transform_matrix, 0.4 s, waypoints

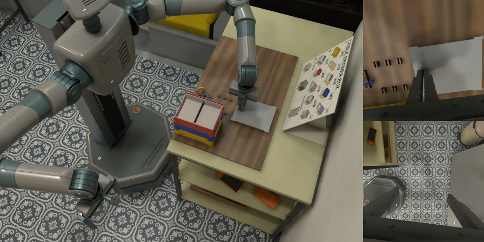R 442 -510 260, 0 0 -100, 0 -100 0, 128. L 620 220 36, 0 0 -100, 99 14 0, 5. Base. Camera 881 -627 1439, -29 40 -87, 85 52 -4
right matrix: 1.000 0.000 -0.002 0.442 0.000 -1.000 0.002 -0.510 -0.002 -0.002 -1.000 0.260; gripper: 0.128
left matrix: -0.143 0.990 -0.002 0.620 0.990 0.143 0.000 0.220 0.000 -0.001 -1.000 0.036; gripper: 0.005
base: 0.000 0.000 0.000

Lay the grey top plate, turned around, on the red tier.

right matrix: 1.000 0.000 -0.003 0.442 0.000 -1.000 0.002 -0.510 -0.003 -0.002 -1.000 0.261
left matrix: 0.294 0.956 0.001 0.595 0.956 -0.294 0.001 0.223 0.002 0.000 -1.000 0.184; gripper: 0.000
